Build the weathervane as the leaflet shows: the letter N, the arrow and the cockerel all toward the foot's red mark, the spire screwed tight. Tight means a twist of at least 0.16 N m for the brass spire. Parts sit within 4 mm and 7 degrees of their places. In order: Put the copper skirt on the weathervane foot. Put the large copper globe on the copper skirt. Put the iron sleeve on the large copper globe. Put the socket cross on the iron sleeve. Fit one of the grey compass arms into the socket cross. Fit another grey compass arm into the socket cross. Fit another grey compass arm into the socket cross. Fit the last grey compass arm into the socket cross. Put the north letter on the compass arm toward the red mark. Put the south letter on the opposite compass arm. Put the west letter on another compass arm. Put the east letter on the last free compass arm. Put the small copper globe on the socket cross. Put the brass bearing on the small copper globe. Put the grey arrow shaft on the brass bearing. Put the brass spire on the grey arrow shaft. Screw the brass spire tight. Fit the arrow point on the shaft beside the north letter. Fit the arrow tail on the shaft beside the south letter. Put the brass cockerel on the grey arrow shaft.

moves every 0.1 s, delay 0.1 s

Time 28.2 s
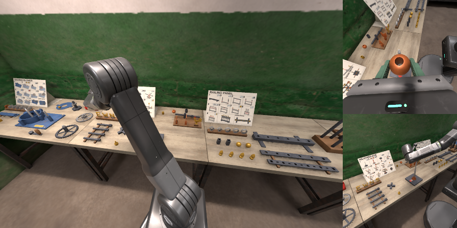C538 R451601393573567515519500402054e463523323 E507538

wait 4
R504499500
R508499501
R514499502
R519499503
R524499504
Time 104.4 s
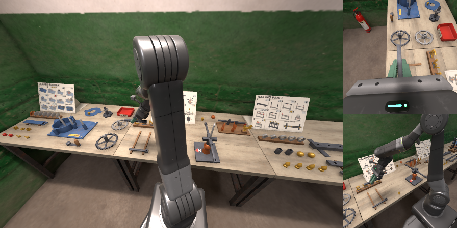C538 R438614389434575508511499599012e495511316 E507538

R523462496500499501500
R533473496
R543482495500499500500
R552491494
R557497493
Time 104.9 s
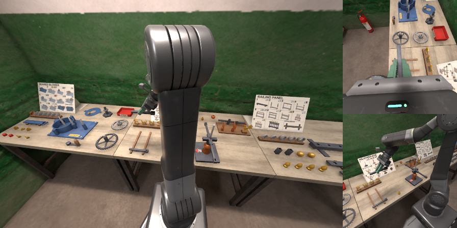C538 R456598387433574507510499600012e504507303 E507538

R559500493
R560500493499499499500
R561500493
R561501493500499500500
R560501493
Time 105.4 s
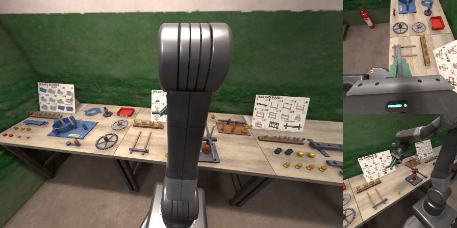C538 R488598383433574506509500600012e509506300 E507538

R560501493
R560501493500499499500
R560501493
R560501493
R560500493500499500500
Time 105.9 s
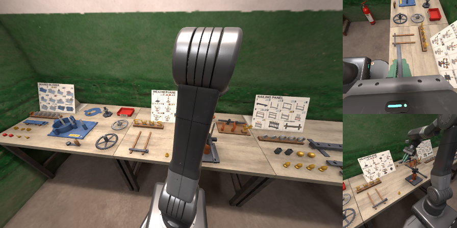C538 R518598380433574506508500600012e517508306 E507538

R560501493
R560501493
R560501493
R560501493
R559501493500499500500
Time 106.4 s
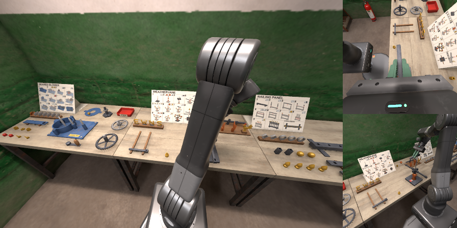C538 R554598376433574505508500600012e530512315 E507538

R558502493
R554507493
R548513494500499499500
R538522495
R528531497
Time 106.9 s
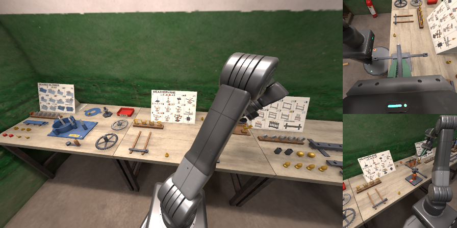C538 R583602373433574504506500600012e548520322 E507538

R518541498
R510549499500499500500
R504552499
R500551499
R499543499
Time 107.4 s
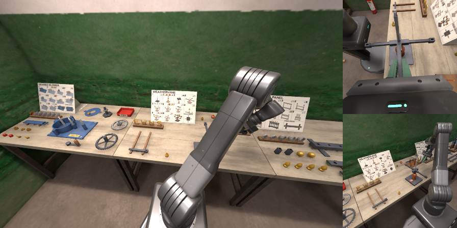C538 R591627372433574503505500600011e561531330 E507538

R499535499
R499526499
R499517499
R499509499
R499503499
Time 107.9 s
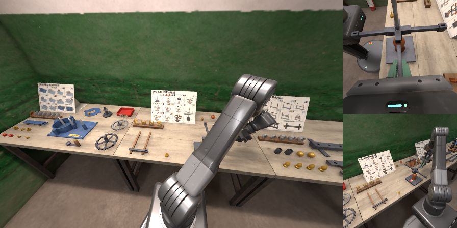C538 R591643372433574503505500600011e567538335 E507538

hold
R499499500
hold
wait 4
R498499499
hold
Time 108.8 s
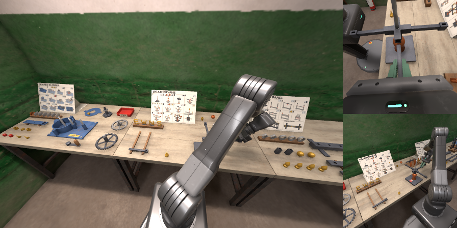C538 R591643372433574503505500600011e567539336 E507538

R498498499
hold
hold
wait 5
R497499499
R496499499
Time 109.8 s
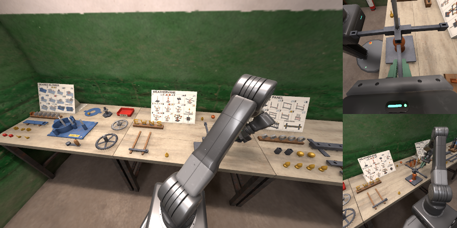C538 R590643372433574503505500600011e567538336 E507538

R495499499
R494499499
R494498499500500499500
R494498499
R494499499
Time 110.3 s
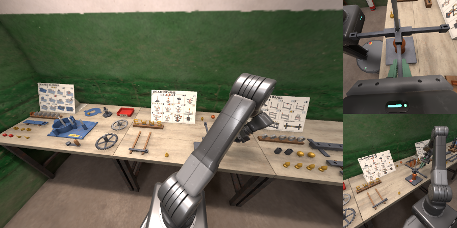C538 R588643372433575503505500600011e566537335 E507538

R494499500
R494499500
R493499500
R493499499
R494499499
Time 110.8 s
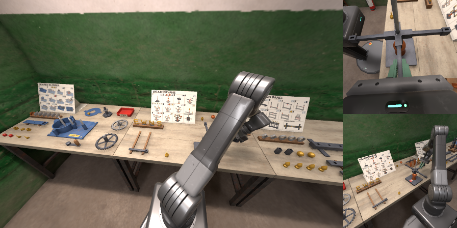C538 R585643372434575503505500600011e564536336 E507538

R494499500
R494499500
R494499500
R494499499
R494499499
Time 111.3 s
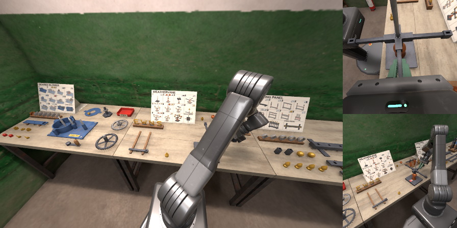C538 R582643372434575503505500600011e563535336 E507538

R494499500
R494499500
R494499500
hold
R497499499
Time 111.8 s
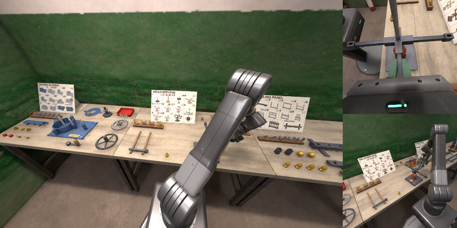C538 R580643372434575503505500600011e561534335 E507538

hold
hold
R499499499
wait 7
R499499499500500500519
hold
hold
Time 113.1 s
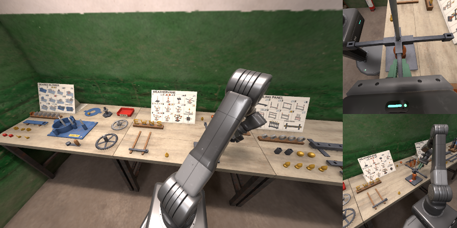C538 R580643372434575503505500600011e561534335 E507538

hold
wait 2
R501496499
R503492499
R508486497
R509482493500499500510
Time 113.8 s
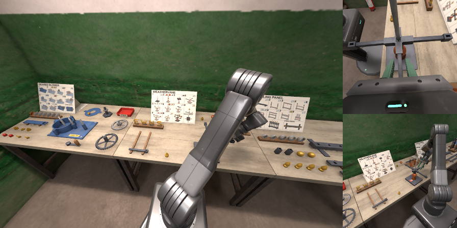C538 R580642372434575503505500600030e561533335 E507538

R499480481500500500500
R486480468
R475481458
R469484453
R466485453500501500500
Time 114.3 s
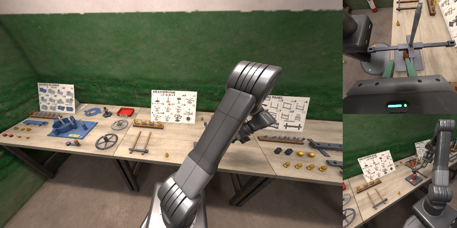C538 R577632360434575504505500600030e555525325 E507538

R464487456
R461491465
R458496475
R454502487
R451508497500501500500
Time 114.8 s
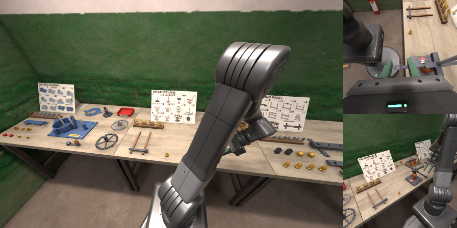C538 R557626339434575505507500600040e539513310 E507538

R448513507
R447516515
R446518519
R445518520500501501500
R445518519
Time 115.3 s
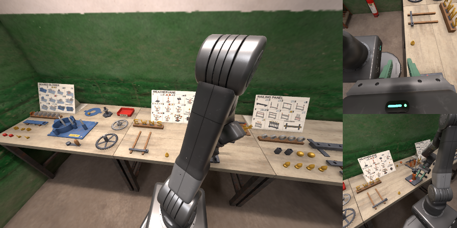C538 R529634343434575505507500600040e528510311 E507538

R445518519
R445519520500501500500
R445519520
R445518520501501500500
R445518520501502500500
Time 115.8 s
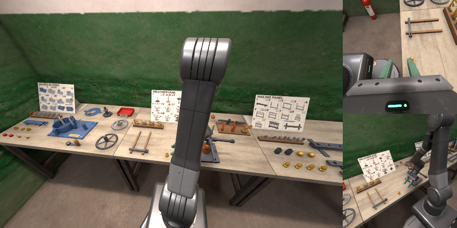C538 R499644353434575505508501600040e519513323 E507538

R446519520
R446519520
R445518520501501501500
R445518519
R448517519500501501500
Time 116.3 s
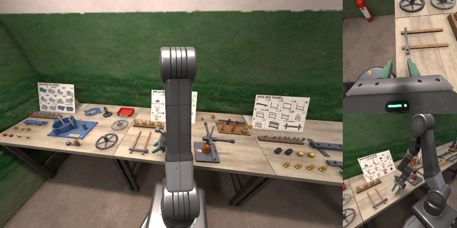C538 R469655364434575507510500599040e504519338 E507538

R452516518
R459514515
R467511513
R476508510501501501500
R483505506
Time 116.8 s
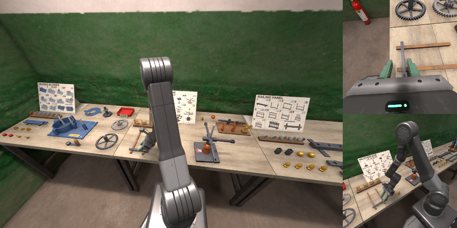C538 R445663372434575507511500599040e488527347 E507538

R491502503
R496500501
hold
hold
hold
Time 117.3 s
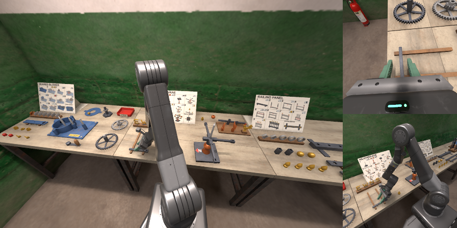C538 R440665374434574508512500599040e484529348 E507538

hold
hold
R502500500
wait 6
R500502499
R499505500
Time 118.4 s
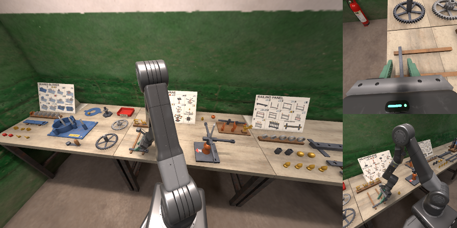C538 R440665374434574508512500599040e484529349 E507538

R496510501
R494514501
R493518501
R494518500
R495513500
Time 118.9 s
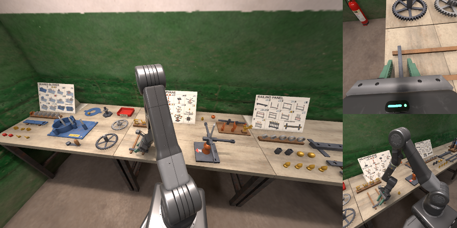C538 R438672375434574508512500599040e481535354 E507538

R497507500500501500500
hold
R501499499500500500500
R501499499
R501499499500500500460
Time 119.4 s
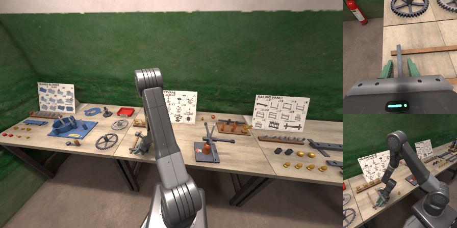C538 R436676375434575508512500599040e479539357 E507538

hold
hold
hold
hold
hold
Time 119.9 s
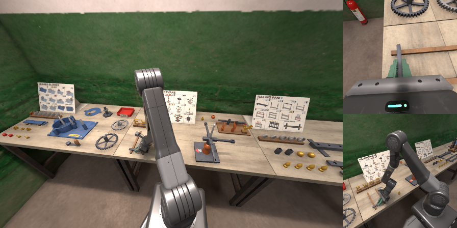C538 R436676375434575508512500599012e480539357 E507538

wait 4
R500497499
R500493499
R501487499
R502483499500498500500
R507482498500493500500
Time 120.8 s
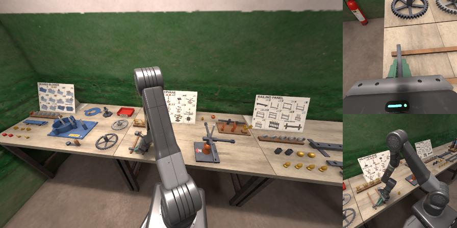C538 R436673375434575508512500599011e480536355 E507538

R513482497500487500500
R521486496500480500500
R527490495500474500500
R530491495500471500500
R531491494500470500500
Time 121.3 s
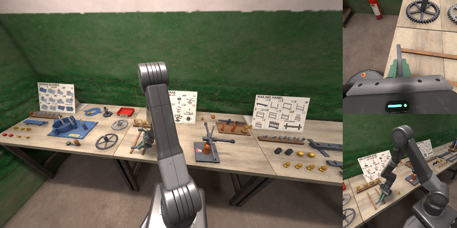C538 R445665374434574488482500598011e486532352 E507538

R531492494500470500500
R532492495500471500500
R532492495500470500500
R532491495500470500500
R533491496500470499500
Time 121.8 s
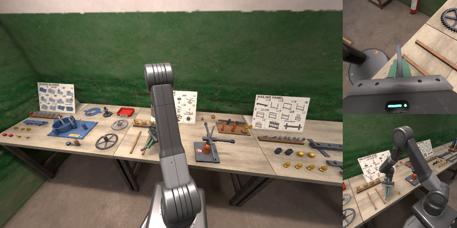C538 R462661371450574455433500574011e490534355 E507538

R534492496500470499500
R533492496500470500500
R533492497500470500500
R534492498500470500500
R534492498500470500500
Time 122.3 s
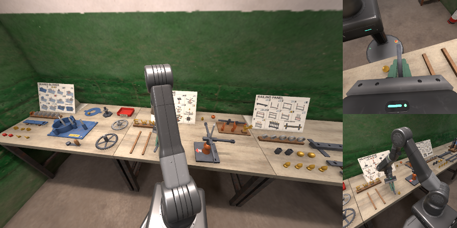C538 R480657370482575436404500527011e489535356 E507538

R534491498500470500500
R534491499500470500500
R533492500500470500500
R533492500500470500500
R534491501500470500500
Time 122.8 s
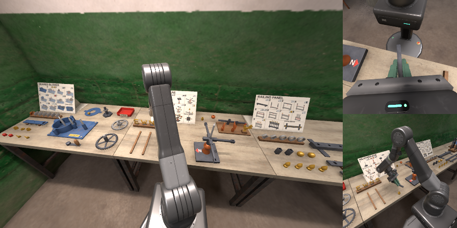C538 R499652370519575436404500472011e487533354 E507538

R534491501500470500500
R533492502500470500500
R532492502500469500500
R531491503500469500500
R531491503500470500500
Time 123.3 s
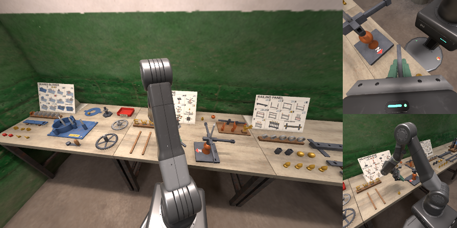C538 R517648372550574456434500425011e488527347 E507538

R529492503500472500500
R527493503500474500500
R523494502500477500500
R518495501500481500500
R513496501500486500500
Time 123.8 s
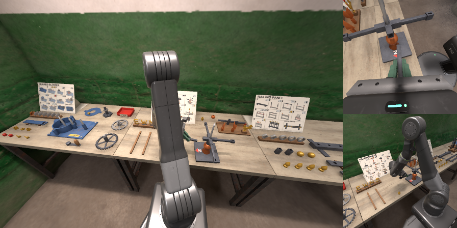C538 R532644374565574485478500402011e494521339 E507538

R509497500500491500500
R505498500500495500500
hold
R500499500500499500500
hold
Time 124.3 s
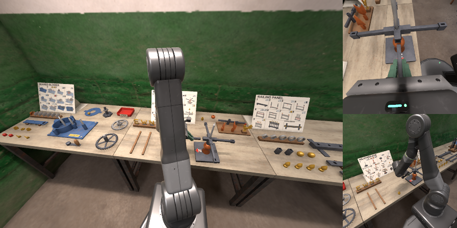C538 R536643375567574495493500400011e497519336 E507538

R500499499
hold
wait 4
R501499499500500501500
hold
R501498499501500501500
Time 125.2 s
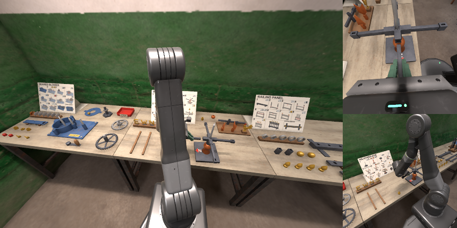C538 R536643375567574496494499400011e497519335 E507538

R502498499501500502500
R504498499
R504498499500500502500
R504497499500499503500
R504497499501499503500
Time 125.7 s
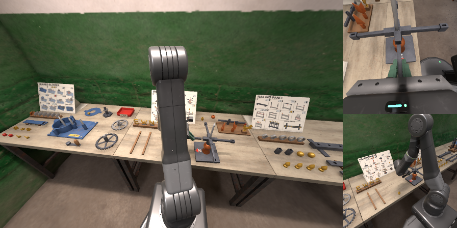C538 R538642375564577496494500400011e499517334 E507538

R505498499501500502500
R505499499
R505500499
R505500499
R505500499
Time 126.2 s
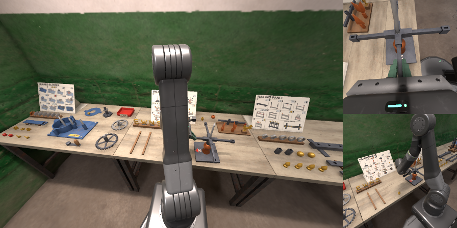C538 R541642375562578497494500400011e501516332 E507538

R505500499500500499500
R505500499
R505500499500500499500
R505500499500500499500
R505501499500500499500
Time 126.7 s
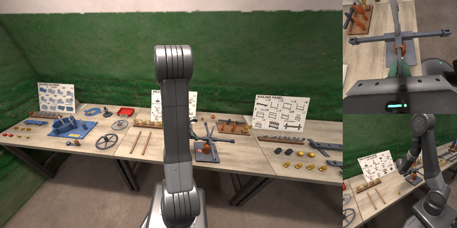C538 R543642375564577497495500400011e502517333 E507538

R505501499500500499500
R505500499500500499500
R505500499500500499500
R505501499500500499500
R505501499500500499500
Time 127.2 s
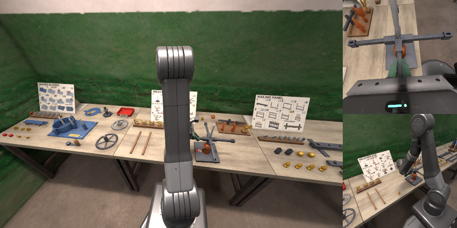C538 R546643374565576497494500400011e503518335 E507538

R505500499
R503500499
hold
hold
R500499499
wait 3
R501500499500500500519
hold
hold
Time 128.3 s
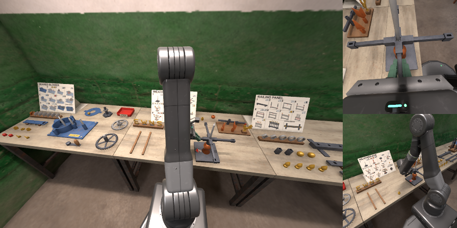C538 R547643374566575497495500400011e504518336 E507538

hold
hold
hold
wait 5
R499500500500501499500
hold
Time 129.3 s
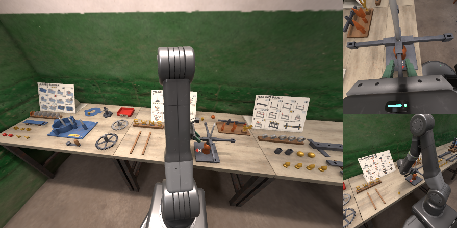C538 R547643374566575496494500400030e504518336 E507538

R500500499500500500500
R500499499
hold
R499498499
R497495499
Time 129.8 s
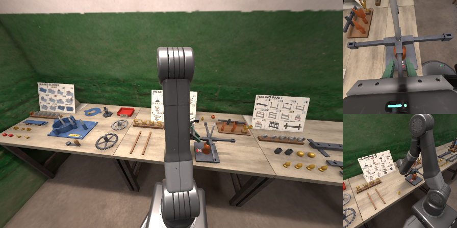C538 R547643374566575496494500400030e504518336 E507538

R491489500
R485484502500500500504
R477483508
R469486516
R463491525
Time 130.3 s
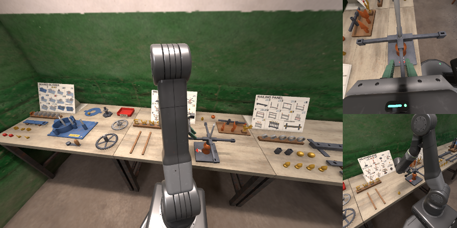C538 R539636377566575496494500400030e500516331 E507538

R459497532500500500500
R457500535
R457500536
R457501535500500502500
R456503535500500504500
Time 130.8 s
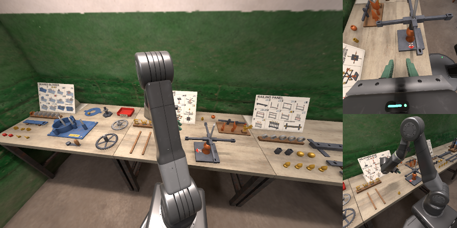C538 R516635395566575496494500400034e488521338 E507538

R456506535501501507500
R456509534501501510500
R457513534501501514500
R456516534502501517500
R455518534503501520500
